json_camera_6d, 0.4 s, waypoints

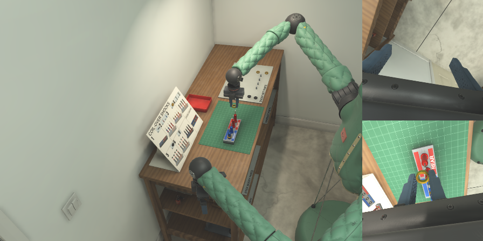R 314 -92 1877, 13 72 68, 93 15 -34, 24. L 99 335 1348, 13 73 67, -3 68 -73, 110. Base. Camera 1395, -12 -73 -67
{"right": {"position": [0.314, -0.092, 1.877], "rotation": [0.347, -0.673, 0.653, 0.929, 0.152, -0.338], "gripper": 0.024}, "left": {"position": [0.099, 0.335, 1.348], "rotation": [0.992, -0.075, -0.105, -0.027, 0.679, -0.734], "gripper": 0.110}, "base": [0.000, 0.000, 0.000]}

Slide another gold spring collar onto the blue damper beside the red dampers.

{"right": {"position": [0.290, -0.037, 1.826], "rotation": [0.348, -0.668, 0.658, 0.929, 0.152, -0.336], "gripper": 0.000}, "left": {"position": [0.099, 0.335, 1.348], "rotation": [0.992, -0.074, -0.104, -0.027, 0.680, -0.733], "gripper": 0.110}, "base": [0.000, 0.000, 0.000]}
